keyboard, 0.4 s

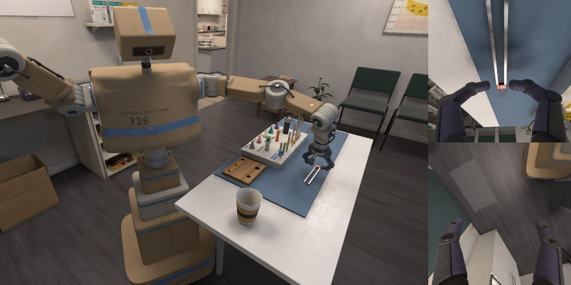R -582 382 333, 0 100 0, 91 0 41, 126, tips 0 -74 146, 0 74 147. L 480 588 837, 22 94 26, -76 0 65, 30, tips 0 23 130, 0 -23 130. Base. Camera 634, 1 49 87, 100 -2 0

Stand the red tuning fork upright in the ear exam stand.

L> d1 f12 w5 q1 x1
